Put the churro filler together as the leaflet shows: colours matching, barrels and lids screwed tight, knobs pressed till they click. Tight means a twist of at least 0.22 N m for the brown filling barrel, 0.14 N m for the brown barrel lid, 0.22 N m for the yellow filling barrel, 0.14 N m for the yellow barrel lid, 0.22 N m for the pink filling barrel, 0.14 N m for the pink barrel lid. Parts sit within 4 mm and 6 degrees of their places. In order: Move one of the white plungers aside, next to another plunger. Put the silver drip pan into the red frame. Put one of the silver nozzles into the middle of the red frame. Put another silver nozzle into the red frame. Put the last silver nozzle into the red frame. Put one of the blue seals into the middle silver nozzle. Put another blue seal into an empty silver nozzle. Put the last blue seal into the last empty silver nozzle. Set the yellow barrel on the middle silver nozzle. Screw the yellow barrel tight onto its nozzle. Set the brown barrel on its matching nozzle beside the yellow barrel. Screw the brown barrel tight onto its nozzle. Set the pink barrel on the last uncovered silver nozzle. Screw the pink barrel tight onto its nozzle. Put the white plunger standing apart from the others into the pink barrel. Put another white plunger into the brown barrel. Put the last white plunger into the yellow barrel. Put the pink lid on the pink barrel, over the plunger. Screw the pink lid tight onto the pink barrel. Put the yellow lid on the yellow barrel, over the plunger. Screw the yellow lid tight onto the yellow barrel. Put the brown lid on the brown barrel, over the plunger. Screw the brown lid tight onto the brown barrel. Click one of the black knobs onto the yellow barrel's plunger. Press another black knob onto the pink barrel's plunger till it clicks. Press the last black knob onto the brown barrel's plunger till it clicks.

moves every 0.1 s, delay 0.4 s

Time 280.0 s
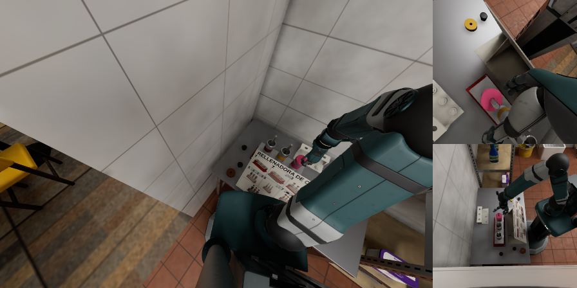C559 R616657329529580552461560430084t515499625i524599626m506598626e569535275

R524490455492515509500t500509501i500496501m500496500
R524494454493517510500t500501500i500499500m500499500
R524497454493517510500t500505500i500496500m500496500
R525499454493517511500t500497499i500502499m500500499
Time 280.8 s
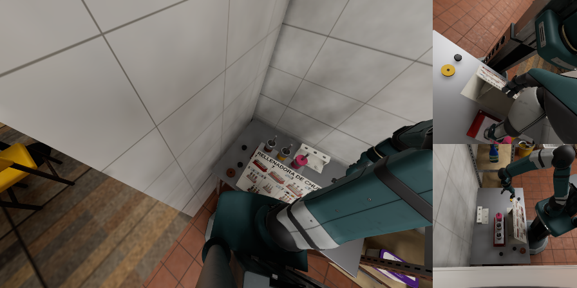C559 R634645293523594525424533444070t515506625i523592626m506591625e577536266

R522520461497514510500
R518530469497512508500
R514537476498509506500
R509542484499506504500
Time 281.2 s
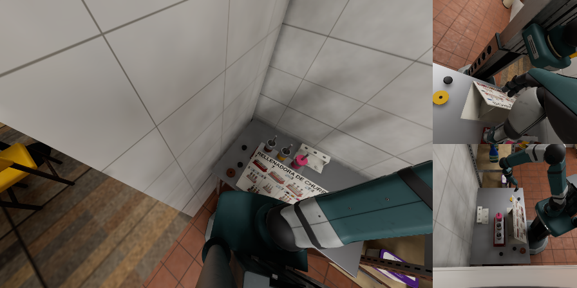C559 R644646273512598515409517462078t515501624i523593626m506593626e590541262

R506544490499504502500
R504546494499503501500
R503545495500502501500
R502545495500501501500
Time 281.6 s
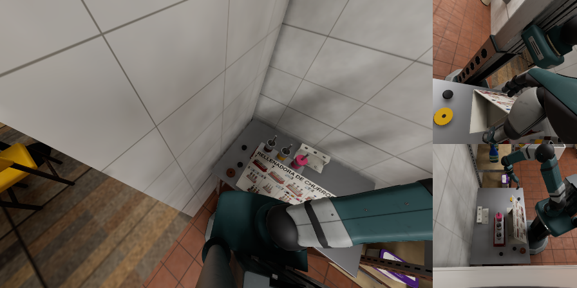C559 R649658262504599511404507473078t515500624i523593626m506593626e602549259

R503544495500501501500
R503544495500502501500
R503545495
R502545495500502500500
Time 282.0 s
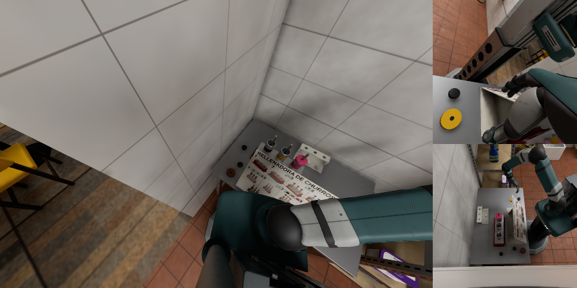C559 R651680259501599511403504477078t515500624i523593626m506594626e616563258

R502544495500502501500
R503544495
R503543495500501501500
R502538496
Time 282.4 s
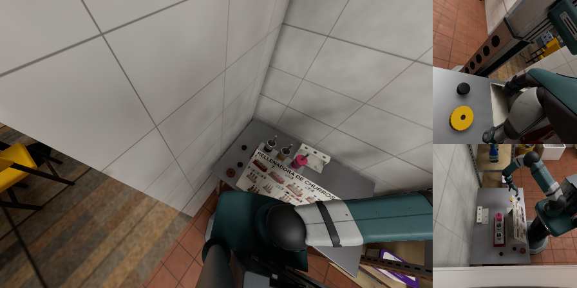C559 R652698256500599511402502479078t515500624i523593626m506594626e624576257

R501530497500501500500
R501519498
hold
R500501500
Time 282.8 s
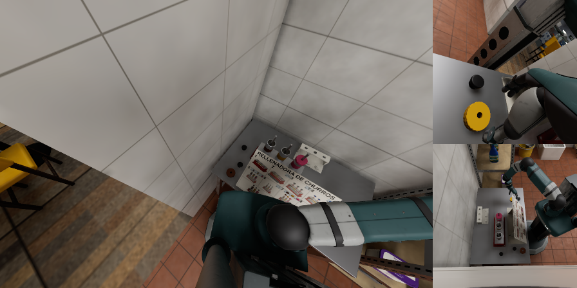C559 R653714255498599511402500481078t515500624i523593626m506594626e629588256

hold
hold
R501509500
R502517501
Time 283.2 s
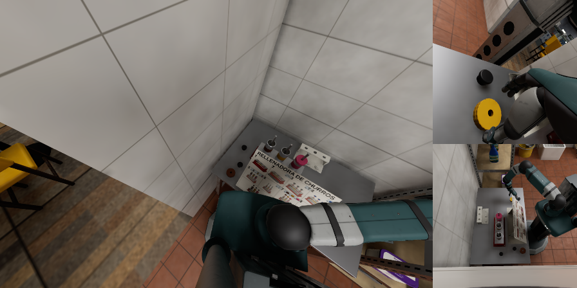C559 R654721254498599511402500481078t515500624i523593626m506594626e631596255

R502521501
R501519500
R500513500500501500500
hold
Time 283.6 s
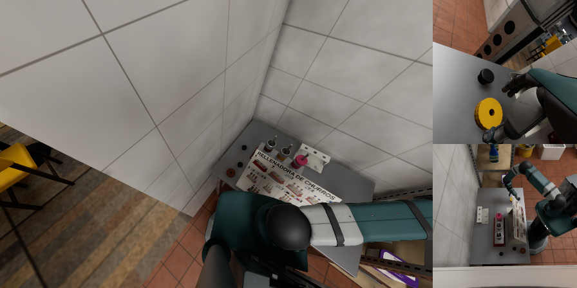C559 R654723254498599511402500481078t515500624i523593626m506594626e632597255

hold
hold
R500500500500500500500t500505500i500497500m500495500
hold
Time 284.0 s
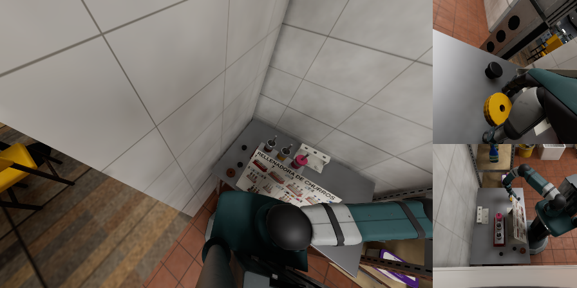C559 R654730254498599510402500482078t515500624i523593626m506594626e633604255

Rt500505500m500495500
Rt500505500i500497500m500495500
Rt500505500m500495500
Rt500505500i500497500m500495500
Rt500504500i500497500m501495500
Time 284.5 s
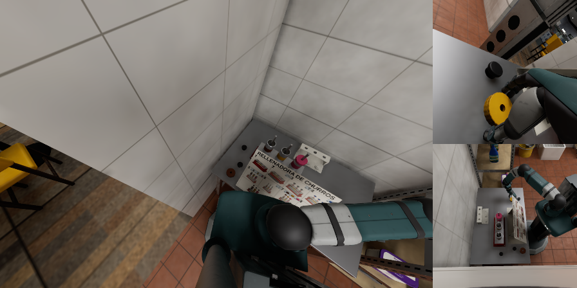C559 R654730254498599510402500482072t515504624i523591626m506590626e633604255

Rt500504500m501495500
Rt500504500i500497500m500495500
Rt500499500i500497500m500500499
Ri500497500
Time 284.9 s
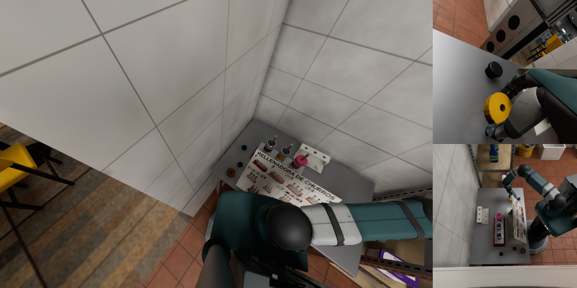C559 R654730254498599510402500482061t515510624i523587626m506584626e633604255

Ri500496500
hold
Ri500496499
Rt500503500i500500499m500499500
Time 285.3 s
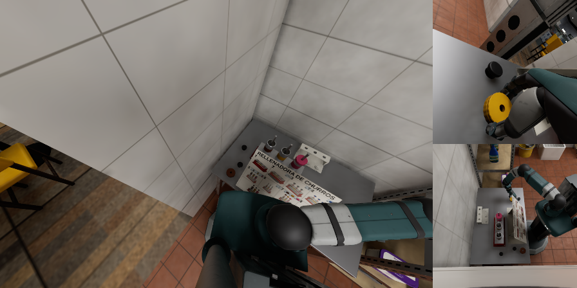C559 R654730254498599510402500482057t515511624i523584626m506581626e633604255

Rt500510500i500498500m500496500
Rt501516499i500495500m500494500
Rt501516498i500493500m500493499
R500494500t501516498i499491499m500491498
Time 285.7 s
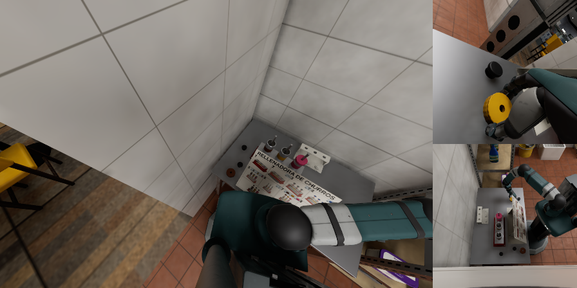C559 R654730254498599510402500482057t515509624i523581626m507582625e633604255

R500485500i499490499
R500474500m499491498
R500463500
R499455500
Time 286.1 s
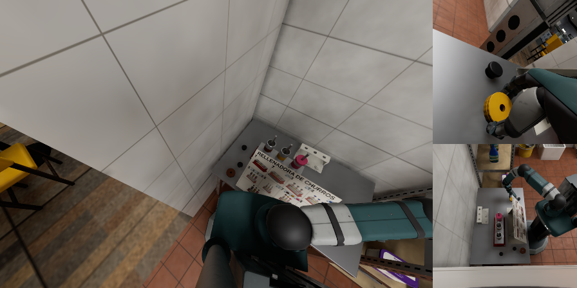C559 R654730254498599510402500482054t515513624i524581626m507581625e633604255

R500449500
R500447500
R500445500
R500446503
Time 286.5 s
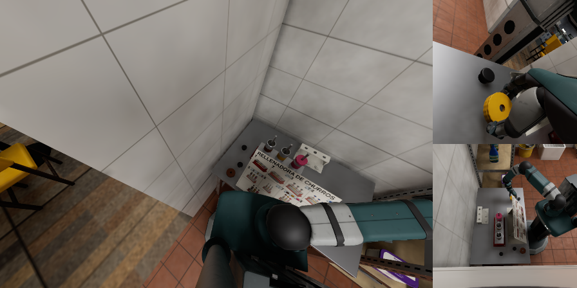C559 R654720254498599510402500482053t515513624i524581625m506580625e631595255

R501447507500498500500
R501449515500496501500
R501452524500494501500
R501459533500491501500t500516498i499495500
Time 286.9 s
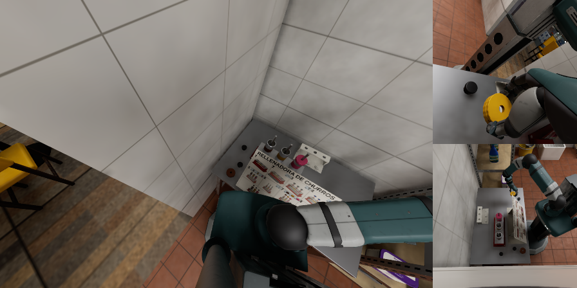C559 R654695254499599510402500482052t515513624i524579625m506580625e623574255

R502466540500489501500
R502472545500488500500
R502478548500488500500
R498480549500487500500
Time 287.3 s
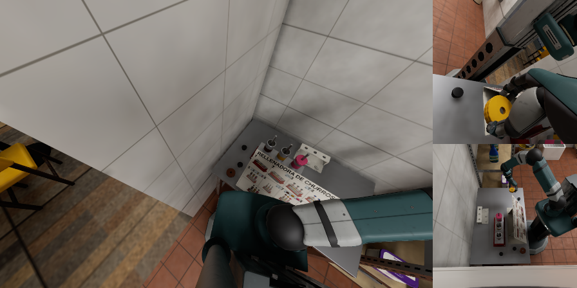C559 R655675262498599510403500475051t515513624i524578625m506580625e615563261

R493481548500487501500
R485480545501487500500
R477479541501487500500
R469478535501488500500
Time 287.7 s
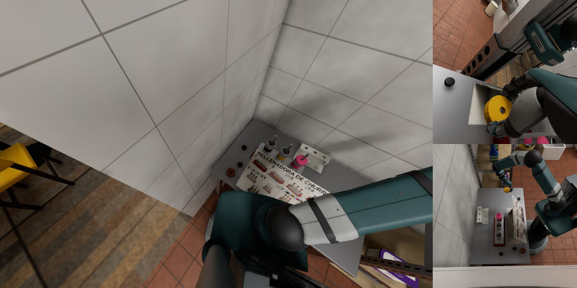C559 R655663281496600509409500459051t515513624i523578626m506580625e611561272

R463479530500488501500
R459481525500488501500
R457483523500488501500
R457484522500487500500
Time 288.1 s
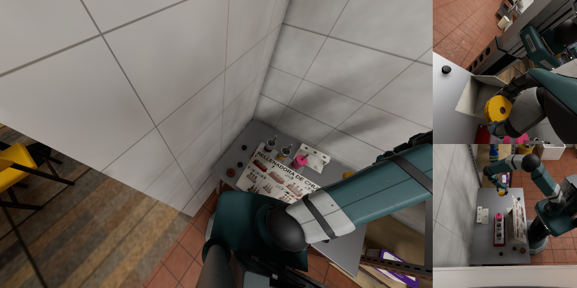C559 R647655300494599508418500443051t515513624i523578626m506580625e602556281

R458487524501486501500
R461491527500486501500
R465494531500486501500
R468498533500486501500
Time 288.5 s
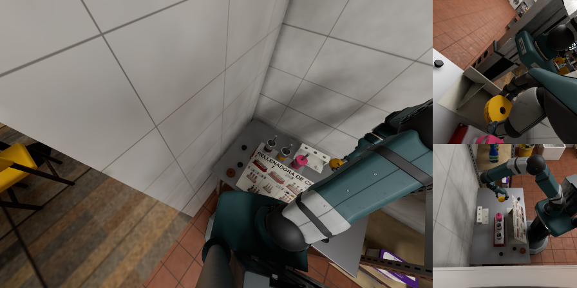C559 R630647312493600507429500429051t515513624i523578626m506580625e589548285

R471501534501486501500
R474503535501487500500
R477505535500488500500
R481505531500490500500
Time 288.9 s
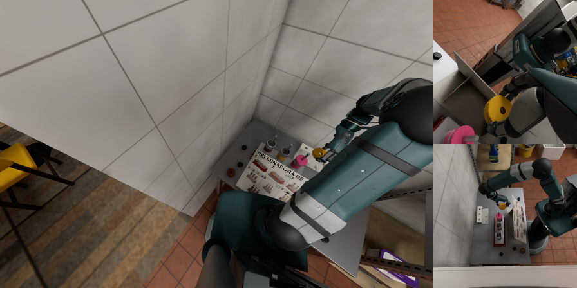C559 R615644322492600505443500418051t515513624i523578626m506580625e582545288

R487505524500493500500
R493503515501496500500
R498501506501498500500
hold
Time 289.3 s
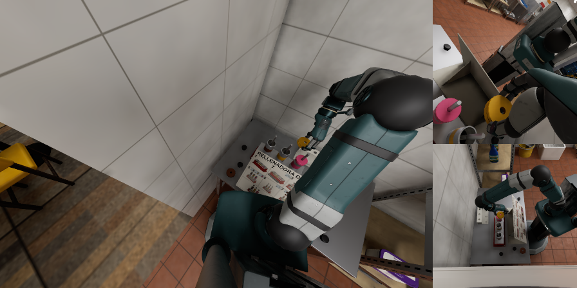C559 R603645337491600504460500408051t515513624i523578626m506580625e576548297

hold
Rt499516498m501491499
hold
hold
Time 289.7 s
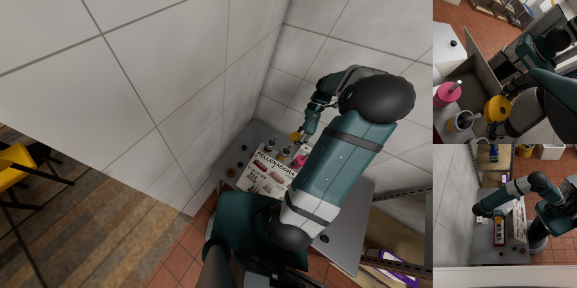C559 R599646345490599503467500406051t515513624i523578626m506580625e574551302

hold
R501508499
R501517499499500501500
R501524499498501501500
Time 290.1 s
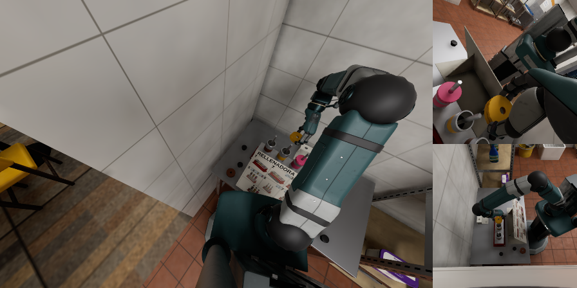C559 R599646344490599504467500406051t514513624i523578626m506581625e574551301

R502526499t502516498i499494499
R501527498499501500500
R501525498498501500500
R501520500
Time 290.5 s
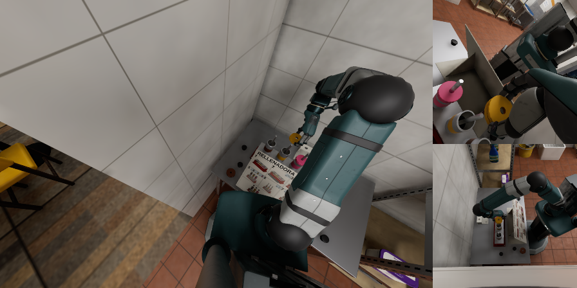C559 R599649344490599503467499406051t514513624i523578626m506581625e575552303

R501514500
R500510500
R500509499
R500509500
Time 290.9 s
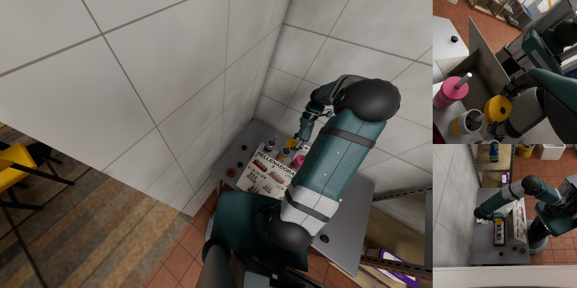C559 R600661343489599500465496406051t514513624i523578625m506581625e578559308

hold
hold
R499505500
R499502500
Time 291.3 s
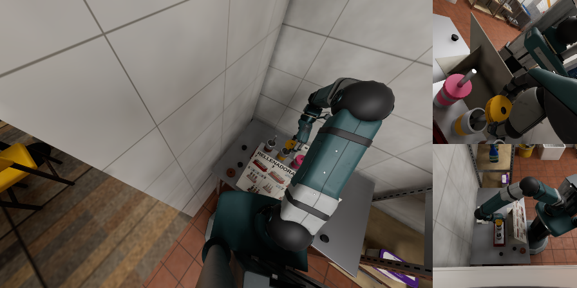C559 R600664344490599501465497406051t514513624i523577625m506580625e579559309

R499499501
R500497501
R502497501
R503497501500500500500
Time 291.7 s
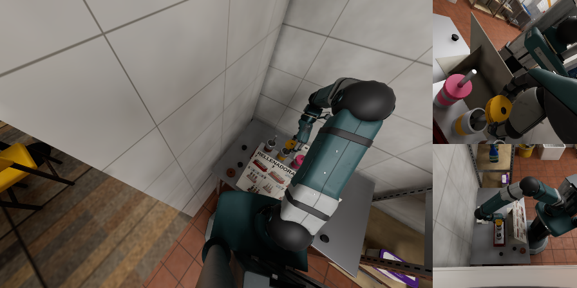C559 R600663344490599501465497406051t514513624i523577625m506580625e579559308

hold
R501499501500500500500
hold
hold
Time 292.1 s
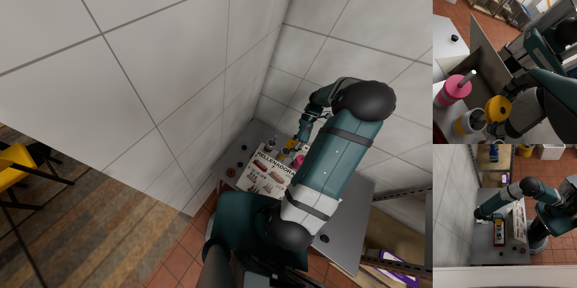C559 R600662344489599500465497407051t514513624i523578625m506580625e578559308

hold
R499501500
hold
R499503501
R499505501
R500506500
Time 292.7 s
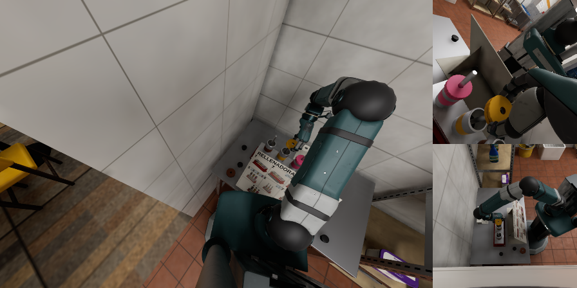C559 R601662344489599500465497407051t514513624i523578625m506580625e579559308

R500506500
Rt500516498i500494499m500492498
hold
hold
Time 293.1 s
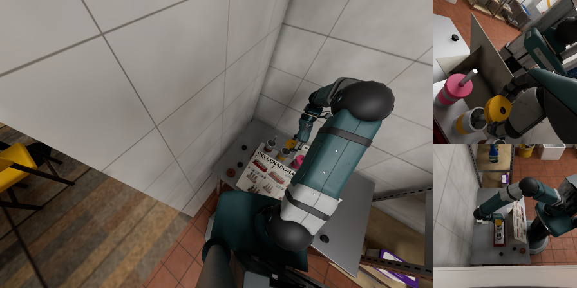C559 R600664344489599500465497406051t514513624i523578625m506580625e579560309

R500500499
hold
R500502500
R500504500501500500500
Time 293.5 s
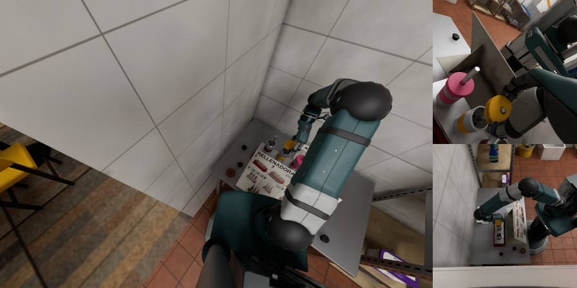C559 R600665344489599500465497406051t514513624i524578625m506581625e579560309

R500508499502500499500
R500511498502500499500
R499513498502500499500
R499515499503500498500
R499515499504500498500
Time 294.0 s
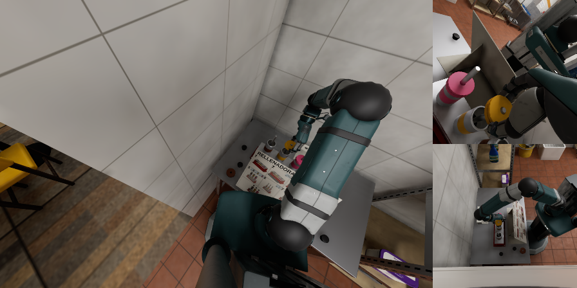C559 R600666344489599501465497406051t514513624i524578625m506581625e579560309

R500515498503500498500
R500514498503500499500
R500513498503500499500
R499509499502500499500
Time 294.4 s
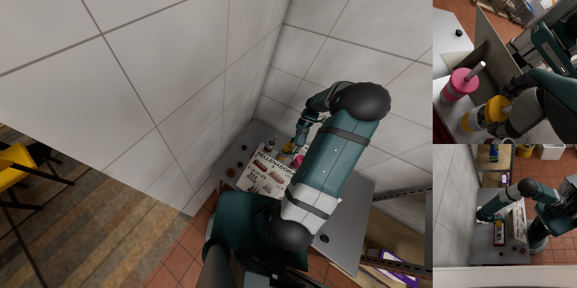C559 R600672344492600505465502406051t514513624i524578625m506581625e579561310

R500505500
R500503501
R501502501
R501501502
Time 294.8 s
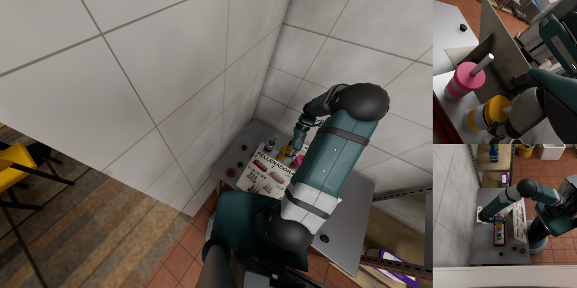C559 R600678343494599509465506407051t514513624i524578625m506581625e580562310

R501500502499500500500
R501501502498500501500
R501502501497500502500
R501502501496500502500
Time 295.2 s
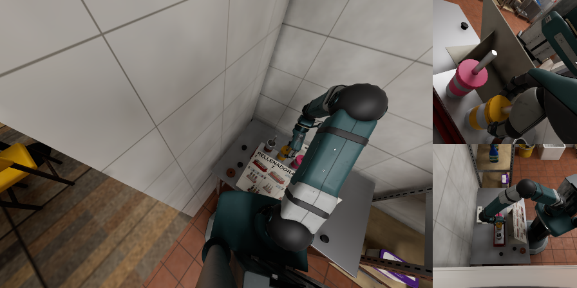C559 R600679343494599509465506407051t514513624i524578625m506581625e580562311

R500502500496500502500
R500502500
hold
R500501499
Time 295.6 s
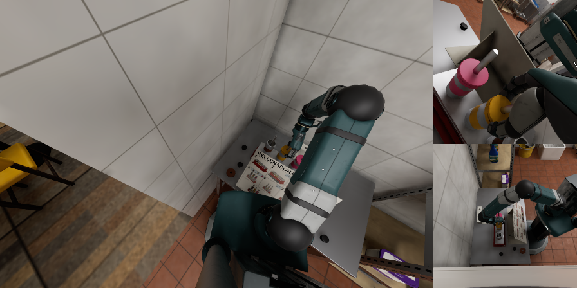C559 R600679344492599507465504406051t514513624i524578625m506581625e581564312

hold
hold
R498501501500499500500t500512499i499496500m500494499
R495500502501499500500t500504500i500499500m500498500
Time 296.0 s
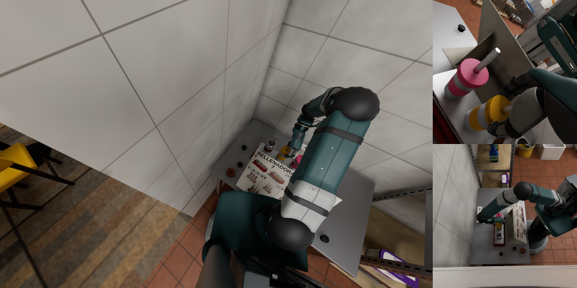C559 R600680344491600503465500406051t514513624i524578625m506581625e581567314

R495499501504499498500t500499500i500501500m500501500
R496498499507499496500t498497500i500502500m500503500
R498495497512498495500t497495500i499504500m500505500
R500492496516496495500t498484499i499518500m500516500
R501490496521491495500t500482499i498520499m500516500
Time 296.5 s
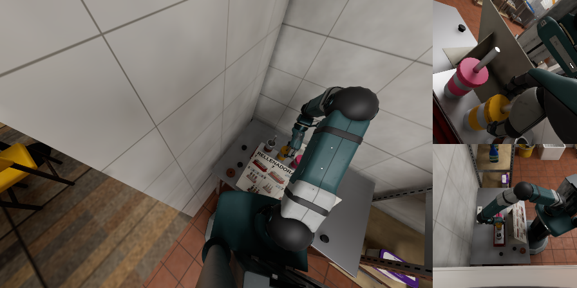C559 R599680345491600503465500406052t516513624i525579625m507581625e580566314

R502490496523484496500t501487500i499514500
R503490496524474498500t501496500i500504500
R504490496522465498500
R504490498520458498500
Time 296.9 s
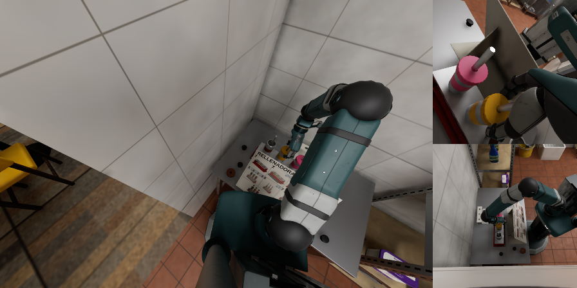C559 R599678344497598522470520407076t514502624i524592626m507592626e576554305

R504491500516453497500
R503492503511449497500
R502494506506448498500
R502496507502447499500
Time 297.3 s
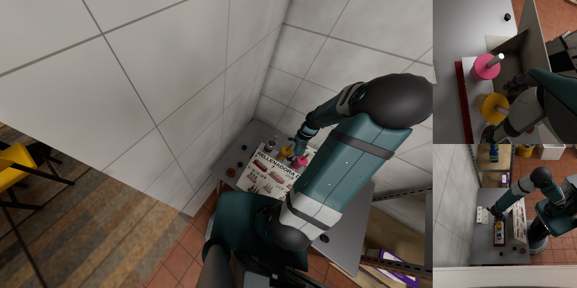C559 R600673344485586549509551414091t515494624i524600625m507600625e573544293

R502497507500446500500
R501498507500445500500
R498498508500444500500
R496499507500443500500
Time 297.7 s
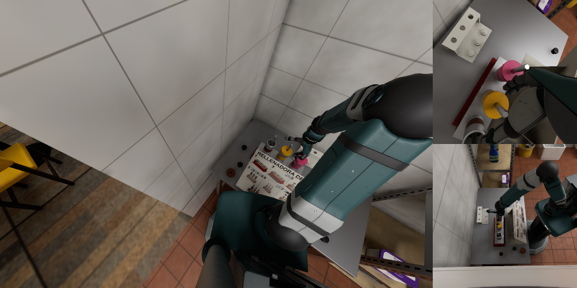C559 R600670345457580542557560444091t515494624i524600625m507600625e573542289

R494499507500442500500
R493499505500441500500
R492499503500440500500
R492500501500440500500
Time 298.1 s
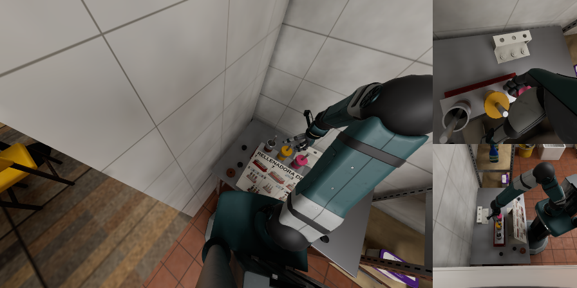C559 R599669346440580493579560509091t515494624i524600625m507600625e575546293

R491501499500440500500
R491501496500440500500
R492500494500440500500
R495500491500441500500
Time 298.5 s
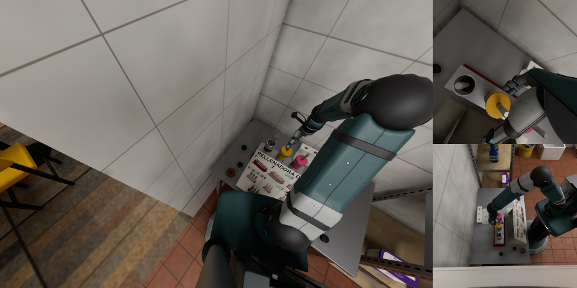C559 R597669346466580451546560566091t515494624i524600625m507600625e574547297

R498501490500442500500
R500502489500443500500
R502502490500444500500
R503502491499444500500
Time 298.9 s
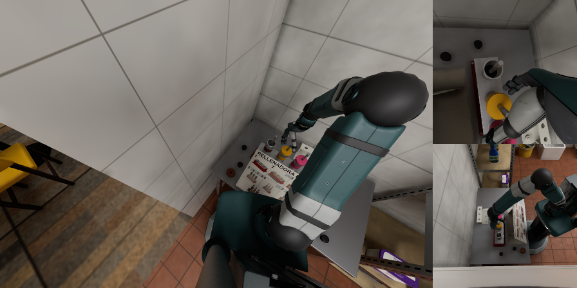C559 R596669344515580442480560577091t515494624i524600625m507600625e570546297

R504502493499445500500
R504502494500445500500
R505502494500446500500
R506502495500448500500
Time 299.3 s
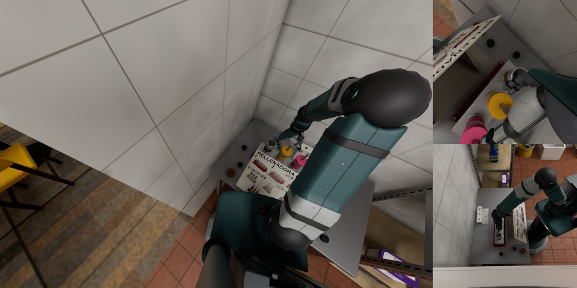C559 R598670341553580471430560539091t515494624i524600625m507600625e568544295

R508503497500450500500
R508503499500455500500
R508502501500463500500
R508503505500478500500
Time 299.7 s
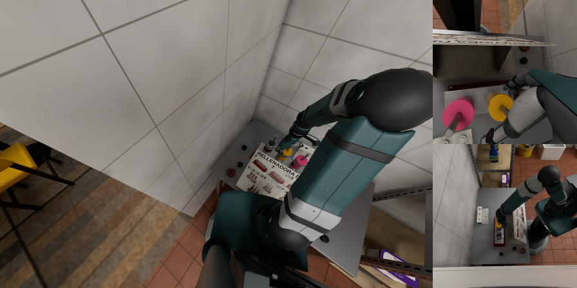C559 R599671340559580512422560485091t515494624i524600625m507600625e567542292

R508504509500495500500
R503503506500514500500
R498501501500530500500
R494501500500544500500
